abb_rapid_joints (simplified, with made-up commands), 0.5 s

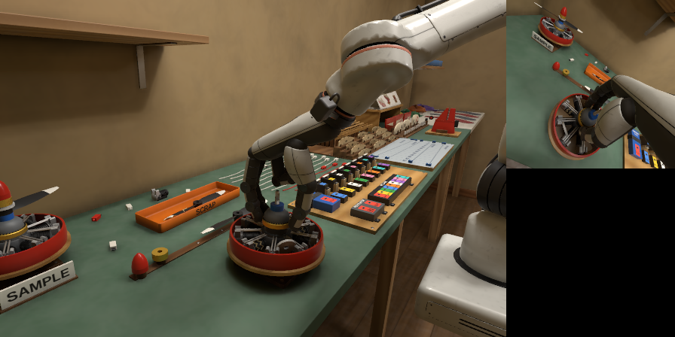R joints -61 -3 115 -57 66 62, 395 382 89, 0 -1 -100, 100 -1 0, 47, tips 21 32 176, 34 100 178, 9 101 178, -13 57 83, -30 57 75. Torso joints 327. Base. Camera 111 821 334, 59 -76 -29, -79 -62 1
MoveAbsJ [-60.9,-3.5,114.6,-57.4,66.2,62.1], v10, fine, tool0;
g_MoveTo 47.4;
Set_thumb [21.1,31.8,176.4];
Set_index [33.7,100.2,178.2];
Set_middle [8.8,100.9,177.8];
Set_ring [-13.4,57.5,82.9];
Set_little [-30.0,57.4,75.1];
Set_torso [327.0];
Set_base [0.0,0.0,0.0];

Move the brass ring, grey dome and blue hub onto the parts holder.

MoveAbsJ [-60.9,-5.2,108.0,-57.2,74.4,53.5], v150, fine, tool0;
g_MoveTo 32.9;
Set_thumb [22.3,39.9,174.6];
Set_index [32.9,95.0,177.3];
Set_middle [8.8,97.0,176.9];
Set_ring [-14.0,60.1,80.2];
Set_little [-30.4,59.2,72.4];
